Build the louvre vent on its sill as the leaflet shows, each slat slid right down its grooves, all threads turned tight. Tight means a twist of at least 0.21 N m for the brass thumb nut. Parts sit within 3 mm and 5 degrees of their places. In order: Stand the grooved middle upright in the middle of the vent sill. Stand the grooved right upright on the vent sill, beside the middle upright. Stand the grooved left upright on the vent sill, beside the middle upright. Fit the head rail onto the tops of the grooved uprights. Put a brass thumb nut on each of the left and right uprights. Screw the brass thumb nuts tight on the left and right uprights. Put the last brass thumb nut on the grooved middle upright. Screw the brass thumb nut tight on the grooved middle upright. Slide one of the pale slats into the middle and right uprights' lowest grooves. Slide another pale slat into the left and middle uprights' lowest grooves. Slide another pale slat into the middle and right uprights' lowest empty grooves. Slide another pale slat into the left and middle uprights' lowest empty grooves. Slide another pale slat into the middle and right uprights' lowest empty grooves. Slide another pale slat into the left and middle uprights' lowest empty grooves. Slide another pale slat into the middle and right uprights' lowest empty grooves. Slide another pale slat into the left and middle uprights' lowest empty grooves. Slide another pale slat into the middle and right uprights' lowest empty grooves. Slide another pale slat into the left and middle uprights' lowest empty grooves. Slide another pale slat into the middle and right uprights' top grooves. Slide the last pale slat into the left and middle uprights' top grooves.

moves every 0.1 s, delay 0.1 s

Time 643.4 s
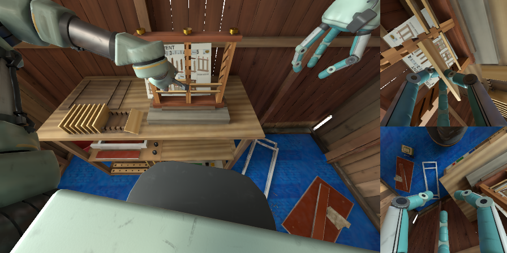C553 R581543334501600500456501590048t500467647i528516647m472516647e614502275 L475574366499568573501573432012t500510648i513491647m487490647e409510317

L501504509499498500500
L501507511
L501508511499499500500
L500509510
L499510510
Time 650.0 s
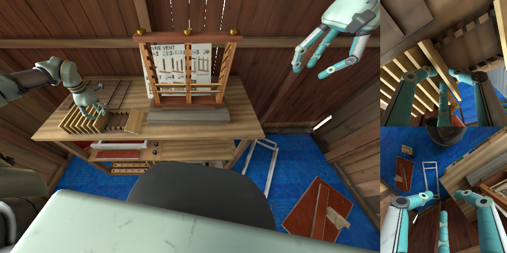C553 R581544334501600499456501590048t500467647i528516647m472516647e615502275 L380621362500600500600500504026t500521646i518490647m482489647e371545294

hold
Lt500496501i496502500m504502500
Lt500496501
Lt500496501i498501500
Lt500494500m501501500
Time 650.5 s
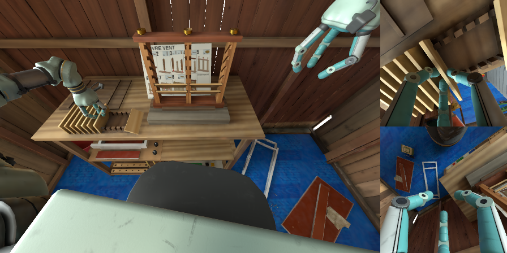C553 R581544334501600499456501590048t500467647i528516647m472516647e615502275 L380621362500600500600500504017t500516648i514491647m486491647e371545294

Lt500493499
Lt500491497
Lt500490495i499502499m501502499
Lt500488494i499504499m502504499
Lt500487494i499506499m502506498
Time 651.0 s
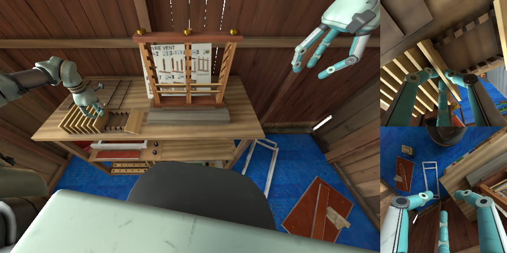C553 R581544334501600499456501590048t500467647i528516647m472516647e615502275 L380621362500600500600500504013t500510647i514490647m486490647e371545294

Lt500488493i498508498m503509497
Li497509498m504509497
L501496499
L501486499
L502475498
L507463498501501500500
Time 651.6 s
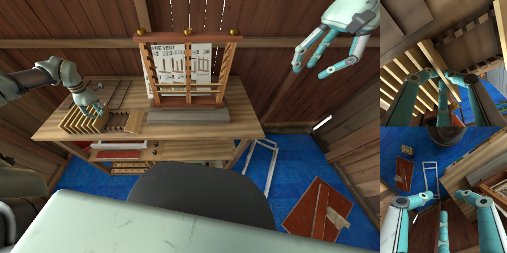C553 R581544334501600499456501590048t500467647i528516647m472516647e615502275 L380620362500600500600500504012t500510647i513491647m487491647e371545294

L516458496501503500500
L533459495503507500500
L548464493505511501500
L557469492507514501500
L560470491509517501500
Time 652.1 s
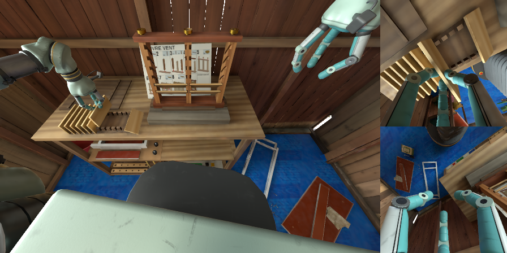C553 R581543334501600499456501590048t500467647i528516647m472516647e615502275 L390604361500600503600500497012t500510647i513491647m487491647e370539292

L560471491510519502500
L560471491510520503500
L560470491511521503500e512482512
L561471491511522504500
L561471491512523505500
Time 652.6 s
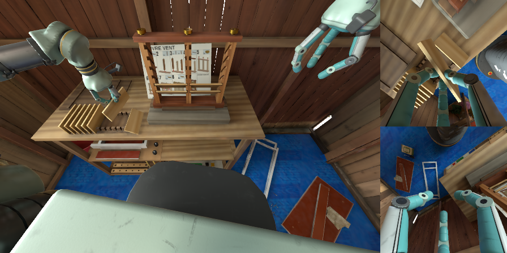C553 R581544334501600499456501590048t500467647i528516647m472516647e615502275 L416592358499598518595507469012t500510647i513491647m487491647e372534293

L561472491512524506500
L561473493512524507500
L562475495512524509500
L563477498513524510500
L563479499513523511500
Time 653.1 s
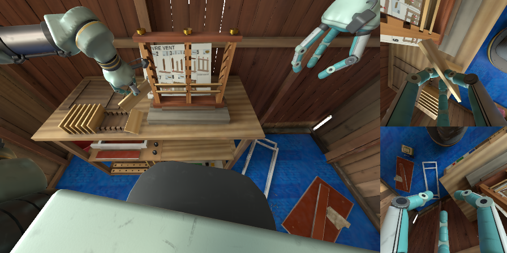C553 R581543334501600499456501590048t500467647i528516647m472516647e615502275 L443580356499593537576525440012t500510647i513491647m487491647e382524302

L564481501513523511500
L564482503512522512500
L564484505512521512500
L563485506512520512500
L563486506511518513500
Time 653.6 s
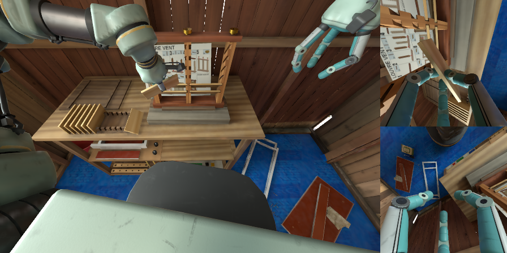C553 R581544334501600499456501590048t500467647i528516647m472516647e614502275 L472571358499584554545549426012t500510647i513491647m487491647e404512315

L563486507511517513500
L564485507510515513500
L563485507510514512500
L561486506509512510500
L556488506507510509500
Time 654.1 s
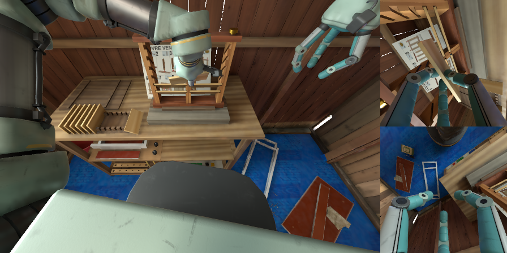C553 R581544334501600499456501590048t500467647i528516647m472516647e614502275 L500565362498574567514567427012t500510647i513491647m487491647e434502320

L541494508505507506500
L525500510
L509503508501502501500
hold
hold
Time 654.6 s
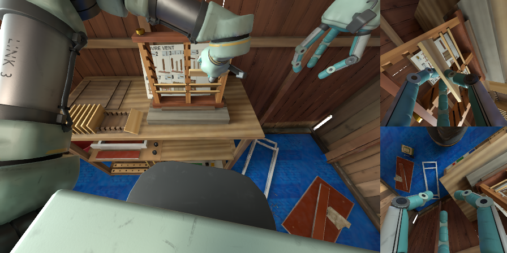C553 R581544334500600500456501590048t500467647i528516647m472516647e614502275 L517563367498569572501572431012t500510647i513491647m487491647e451501320

hold
hold
hold
L499499499
L498500499
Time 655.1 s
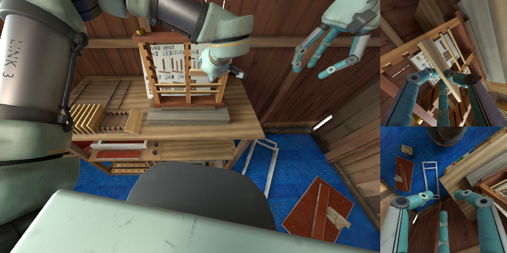C553 R581544334500600500456501590048t500467647i528516647m472516647e614502275 L518564367499569573500573431012t500510647i513491647m487491647e451501320

L497500499
hold
hold
hold
L498501503502499499500
L498503508504499498500
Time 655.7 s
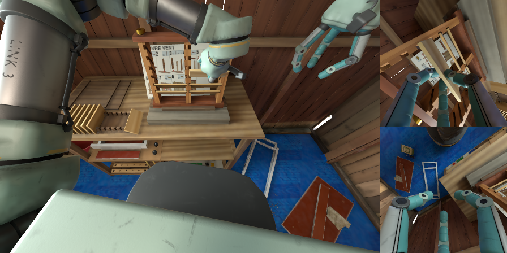C553 R581544334500600500456501590048t500467647i528516647m472516647e614502275 L517564367499569572500572431012t500510647i513491647m487491647e451501320

L498506511504499498500
L498507511503499498500
L498509510
L499511510
L499513511
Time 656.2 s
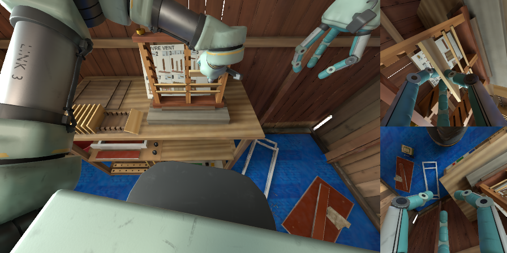C553 R581544334500600500456501590048t500467647i528516647m472516647e614502275 L517567371499566575503575434012t500510647i513491647m487490647e451504322

L499516513
L498518516
L498519518
L498518518
L498516515
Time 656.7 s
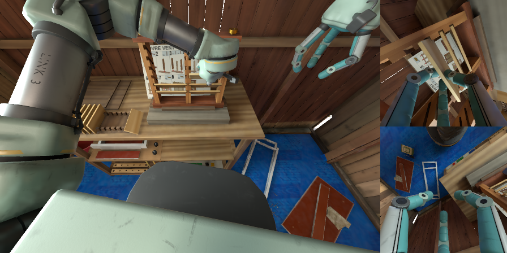C553 R581544334500600500456501590048t500467647i528516647m472516647e614502275 L517574377499566575503575434012t500510647i513491648m487490647e452510325

L499510510
hold
hold
hold
hold
hold
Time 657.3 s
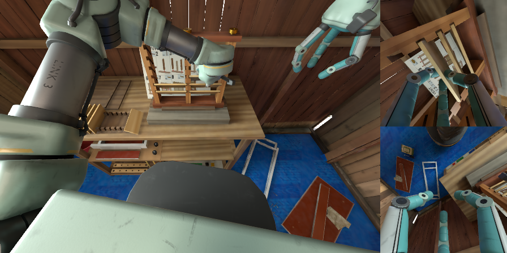C553 R581544334500600500456501590048t500467647i528516647m472516647e614502275 L517579383499566575503575434012t500510647i513491648m487490647e453514327

Lt500494497i499504499m502504499
L498499500t500501500i499500500m501500500
Lt500501500i501499500m499499500
L498498499t500502500i503499500m497499500
L499490490t500503500i504498500m496498500
L497483481500500499500t500509499i506497499m493497499
L486482475499497494500i504499499m495499499
L472489475498492486500i501501500m499501500
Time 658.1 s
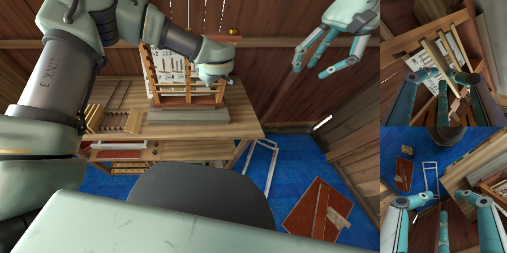C553 R581544334500600499456501590048t500467647i528516647m472516647e614502274 L517577380499566576503575434022t500516647i517489647m483488647e452512326

L460501481496485475500t500501500i499502500m501502500
L454512489494479466500
L454517494492475461500
L457518496490474459500e432550503
L461515495489473460500e437552498
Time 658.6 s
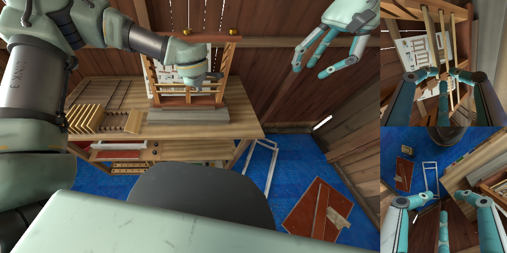C553 R581544334500600500456501590048t500467647i528516647m472516647e614502275 L501578373508569572546562436026t500520647i518490647m482489647e429517327

L462515495488473461500e440551492
L464514495487472462500
L465514496485472462500
L467513496484472463500
L467513497482472464500
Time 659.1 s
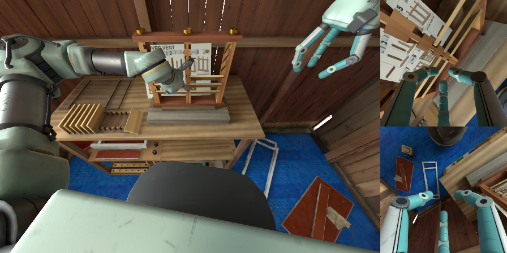C553 R581543334501600500456501590048t500467647i528516647m472516647e614502275 L486585371522573565591508460025t500520647i518490647m482489647e403538323

L468512496481472465500
L469512497480472466500
L470512496478472467500
L470512496477471467500
L470512496476471468500
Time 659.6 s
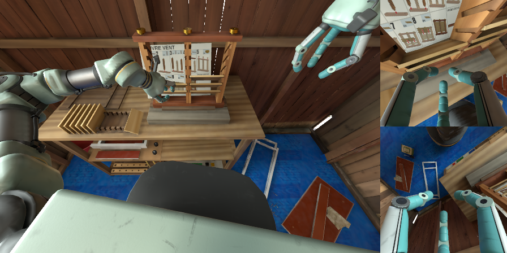C553 R581543334501600500456501590048t500467647i528516647m472516647e614502275 L472591369536575556587452508025t500520647i518490647m482489647e385554311

L470512497475471469500
L471512497473472471500
L471511497472472472500
L471511496471472473500
L471511496470472474500e485505478
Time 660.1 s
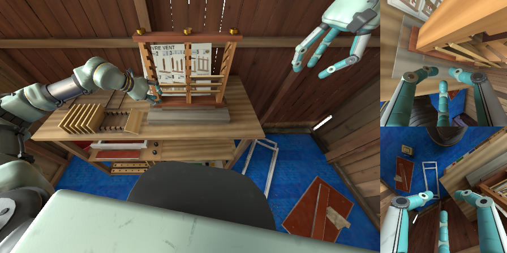C553 R581543334501600500456501590048t500467647i528516647m472516647e614502275 L460597368548574546548433558025t500520647i518490647m482489647e375562299

L471512496469472475500e488501482
L470512497468472476500e490502484
L470513497466473477500
L470512496465473478500
L470512496464474480500
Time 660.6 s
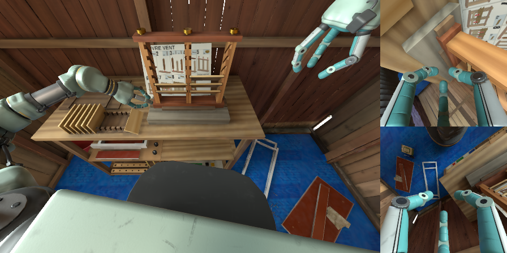C553 R581543334501600499456501590048t500467647i528516647m472516647e615502275 L446603366561572533486468594025t500520647i518490647m482489647e369564289

L469513496464474481500
L468513496463475483500
L467514496462475484500
L465514496461475485500
L464516495460475486500
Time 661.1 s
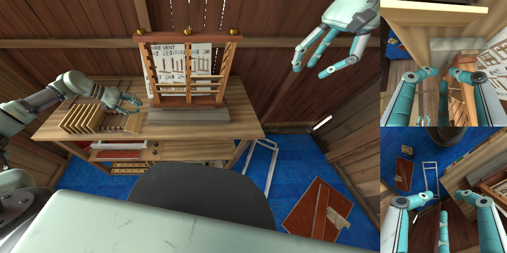C553 R581543334501600500456501590048t500467647i528516647m472516647e615502275 L433609365570568522451524584025t500520647i518490647m482489647e367565286

L461516495459476488500
L460517495459478489500
L458519495460479490500
L460521495463482492500
L476520496475488495500
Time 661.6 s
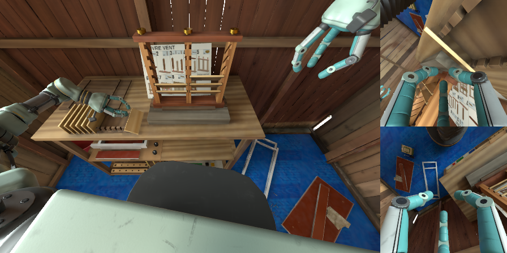C553 R581543334501600500456501590048t500467647i528516647m472516647e615502275 L414617363579561507439576523025t500520647i518490647m482489647e369568289

L496516497488494498500
L507510498
hold
hold
hold
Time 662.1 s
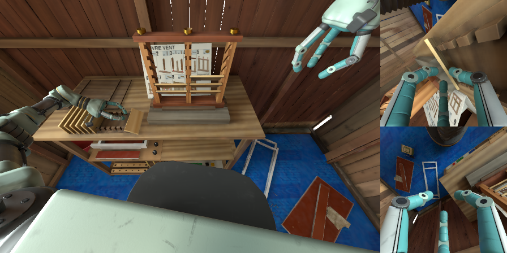C553 R581543334501600500456501590048t500467647i528516647m472516647e615502275 L409624361582558503442582498025t500520647i518490647m482489647e372571292

hold
hold
hold
L503497498
hold
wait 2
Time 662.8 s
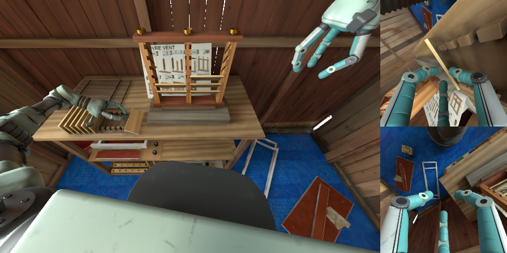C553 R581543334501600499456501590048t500467647i528516647m472516647e615502275 L410624361581558503442581498025t500520647i518490647m482489647e372571292

L505503500499500500500
L509507500
L513509500
L513507500
L512506499
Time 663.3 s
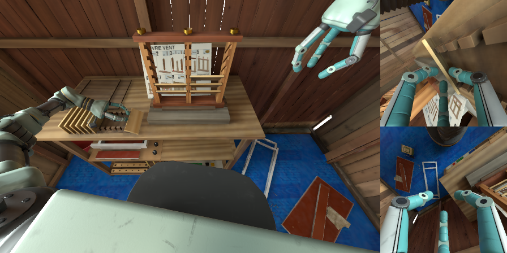C553 R581543334501600499456501590048t500467647i528516647m472516647e615502275 L413627362581558502442581497025t500520647i518490647m482489647e373573293

L510505499
L507503499500500499500
hold
hold
hold
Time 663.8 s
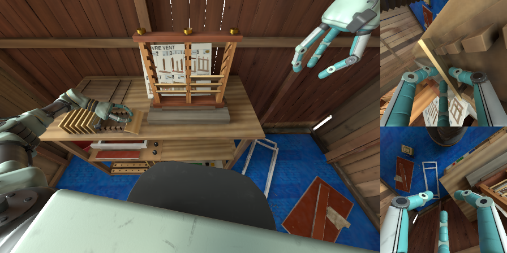C553 R581543334501600499456501590048t500467647i528516647m472516647e615502275 L416629362582557502443582498025t500520647i518490647m482489647e374574293

Lt500496501i496502500m503502501
hold
Lt500496501i496502500m504503500
Lt500496500m503502499
Lt500495500
Lt500494499
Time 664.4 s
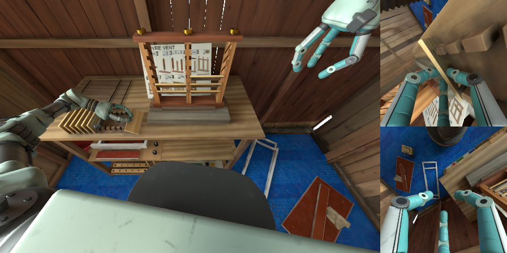C553 R581543334501600499456501590048t500467647i528516647m472516647e615502275 L416629362582557502443582498015t500515648i514492647m486492647e374574293

Lt500494500
Lt500493499i500501499m501502500
Lt500492498i499503499m502503500
Lt500489495i499504498m503504499
Lt500488494i499506498m503506498
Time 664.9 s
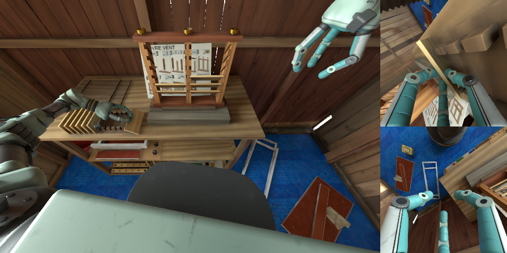C553 R581543334501600499456501590048t500467647i528516647m472516647e615502275 L416629362582557502443582498013t500511649i514490647m486491648e374574293

Lt500489494i499508498m502507498
Li498508497m501508497
L501496498
L501487498
L501475498
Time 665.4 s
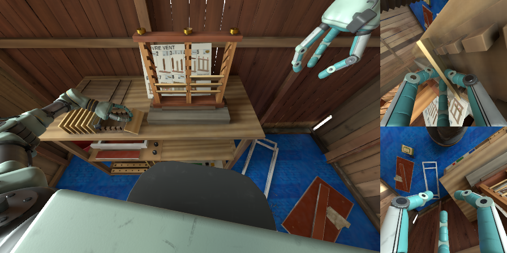C553 R581543334501600499456501590048t500467647i528516647m472516647e615502275 L416629362582557502443582498012t500510648i513491646m486491647e374574293

L504462497503501501500
L507456495507503502500
L513456491519509504500
L517460488531516506500
L519465487540521509500
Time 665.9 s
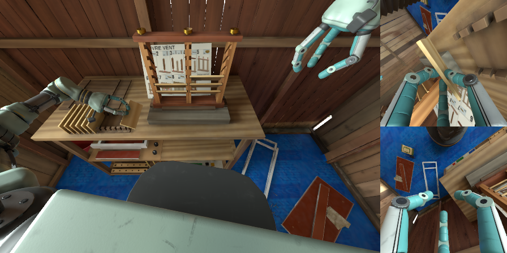C553 R581543334501600499456501590048t500467647i528516647m472516647e615502275 L419613360580560505440579512012t500510648i513491646m486491647e369567289

L519468487542523510500
L517471487542524512500
L517473488541525513500
L516475489540525514500
L516475489539525515500
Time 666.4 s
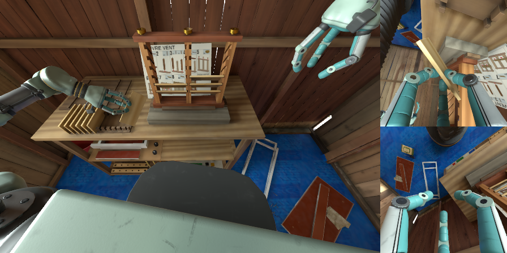C553 R581543334501600499456501590048t500467647i528516647m472516647e615502275 L426600356573566518446539574012t500510648i513491646m486491647e363560279

L515476489538526517500
L515477490538527518500
L514478490537527519500
L514478491536527520500
L514478491534528522500
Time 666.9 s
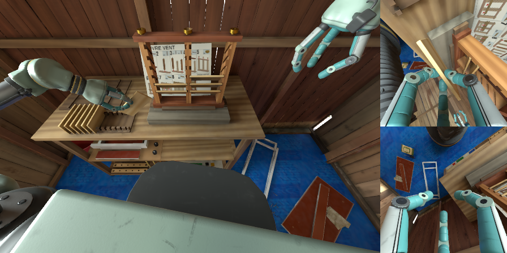C553 R581543334501600499456501590048t500467647i528516647m472516647e615502275 L432591352563571531481476595012t500510648i513491646m486491647e360555273

L514478491533528523500
L515479492532529524500
L515480493531529525500
L516480494530529526500
L516480494529529527500e507498518
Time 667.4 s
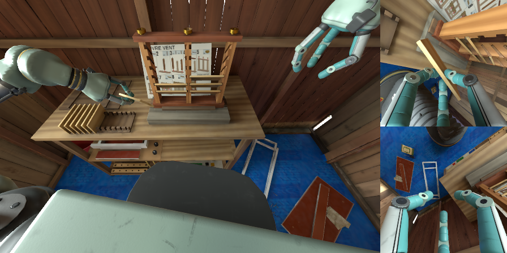C553 R581543335501600499456501590048t500467647i528516647m472516647e614502275 L438583350553574541530438573012t500510648i513491646m486491647e360553274

L517481495528529529500e509497522
L518481496526529530500
L519482498525530531500
L519482499524530531500
L520483501522530533500
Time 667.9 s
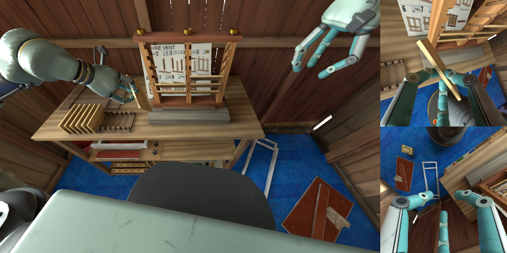C553 R581543335501600499456501590048t500467647i528516647m472516647e614502275 L445574349539576552584447514012t500510648i513491646m486491647e364552283

L521484502521530534500
L522485504520529535500
L522486505519529535500
L523487507517529536500
L524488509515529537500
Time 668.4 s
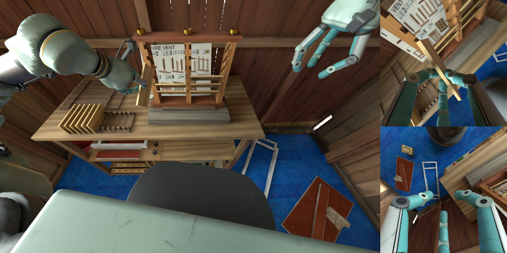C553 R581543334501600499456501590048t500467647i528516647m472516647e614502275 L454568351525575561593500462012t500510648i513491646m486491647e373546298

L525490512514529538500
L525491514513529539500
L526491515512528539500
L527491516510528540500
L529491517508526539500
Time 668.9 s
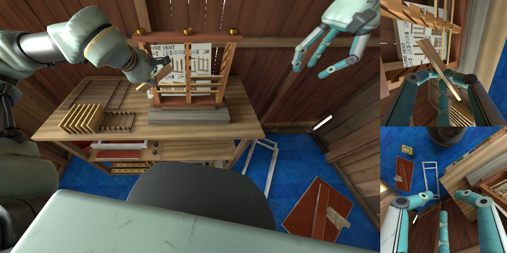C553 R581543334501600499456501590048t500467647i528516647m472516647e614502275 L465564357510572569550556434012t500510648i513491646m486491647e388533312

L529492518507524537500
L523496518505517527500
L515501516503510516500
L507503511501504506500
hold
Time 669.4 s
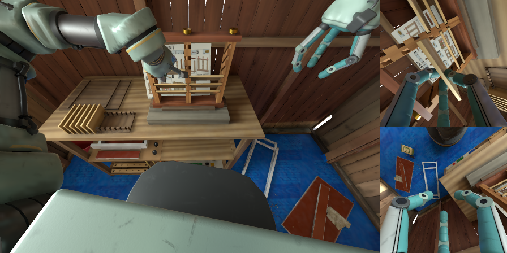C553 R581543334501600500456501590048t500467647i528516647m472516647e614502275 L474563366498568573502573432012t500510648i513491646m486491647e404520319

L499500500
hold
hold
hold
hold
hold
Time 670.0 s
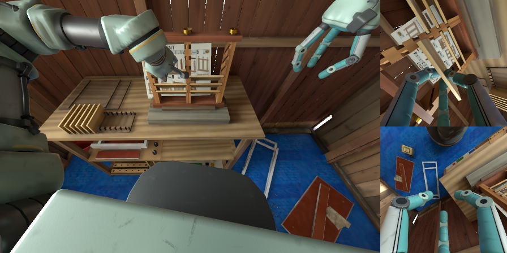C553 R581543334501600500456501590048t500467647i528516647m472516647e614502275 L475563367499568573501573432012t500510648i513491646m486491647e405521320

L499499499
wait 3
L500500501498500500500
L500501503496500500500
L500502505494500501500
L499502506495500501500
L499504507495500501500
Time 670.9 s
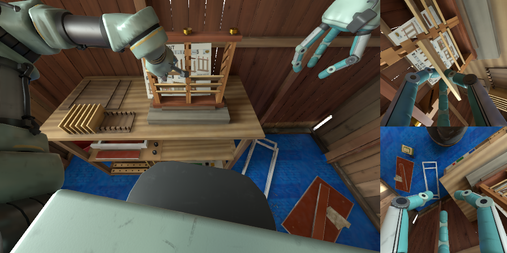C553 R581543334501600500456501590048t500467647i528516647m472516647e614502275 L475564368499571570501570429012t500510648i513491646m486491647e406521320

L499505507
L500508508498500500500
L500510509
L499513511
L499515513
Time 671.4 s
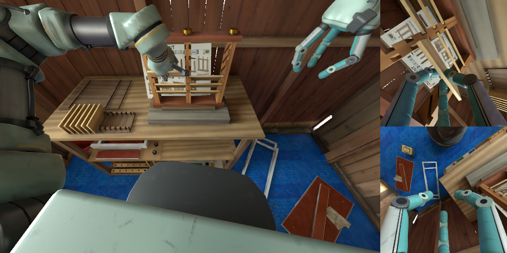C553 R581543334501600500456501590048t500467647i528516647m472516647e614502275 L475568371498575566501566425012t500510648i513491646m486491647e406523321

L499518516
L499520518
L499519518
L499516516
L500510510
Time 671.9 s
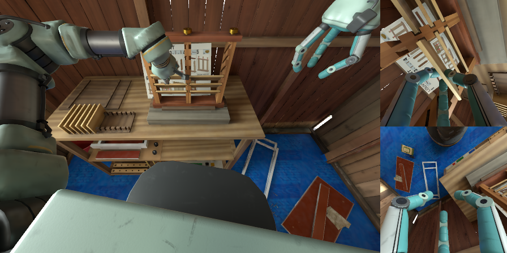C553 R581543334501600500456501590048t500467647i528516647m472516647e614502275 L474575378498575566501566425012t500510648i513491646m486491647e407529323

hold
hold
hold
L499499499t500498499i498505498m500501500
Lt500499500i500502500
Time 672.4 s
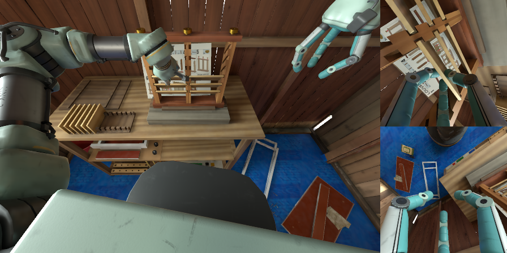C553 R581543334501600500456501590048t500467647i528516647m472516647e614502275 L474579382498575566501566425012t500510648i513491646m486491647e408532324

L499500500t500501500i501500500m499500500
L500499498t500501500i502499500m498499500
L500491491t500503499i503498500m497499500
L498483482t500504499i504498500m496498500
L487481475499498498500t500509499i508497500m493497500
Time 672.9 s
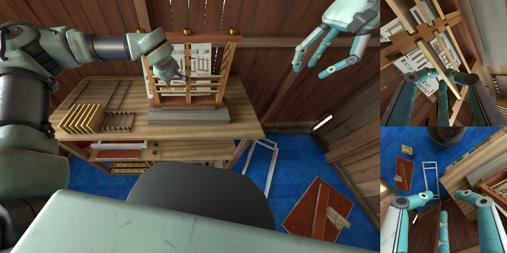C553 R581543334501600499456501590048t500467647i528516647m472516647e614502274 L474578381498575566500566425018t500513648i515489646m484489647e408531324

L473486474498495496500t500507499i505499500m496499500
L457499480495490492500i502501500m499501499
L447510487492486489500i497502501m502502500
L441519492489482486500
L439520494488479485500i498501500
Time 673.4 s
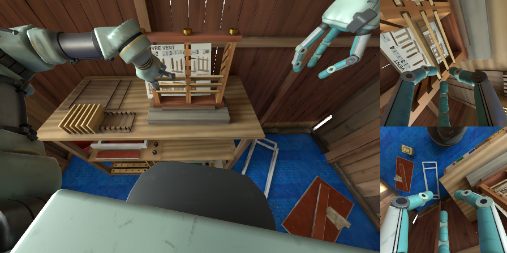C553 R581543334500600500456501590048t500467647i528516647m472516647e614502275 L462576372498578562513562423028t500521647i520488646m480489646e395530317

L439521494488476484500t500499500
L440520493487474484500
L441520493486472485500
L441519493485471486500
L441520494485469487500
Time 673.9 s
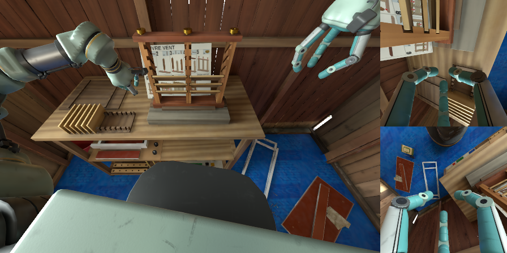C553 R581543334501600500456501590048t500467647i528516647m472516647e615502275 L432586369498590543559536427025t500520647i518489646m482489647e378540303

L441520494485468488500
L441520494486468490500
L441520493486469491500
L441520493486470493500
L441520493487470495500
